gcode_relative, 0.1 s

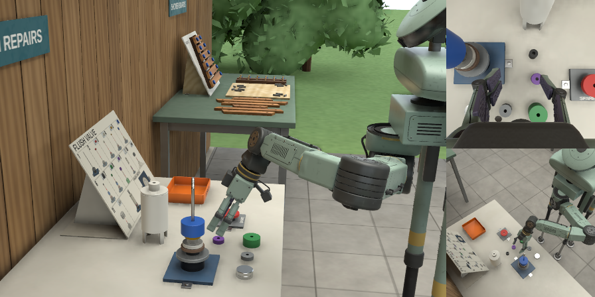R 653 29 83, 46 0 -89, 0 -100 0, 75. Base. Camera 496 1372 691, 11 -95 -29, -99 -12 2

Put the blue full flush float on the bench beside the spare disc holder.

G91 G1 X-5.2 Y14.8 Z14.5 A0.0 B0.0 C0.0 S76.1
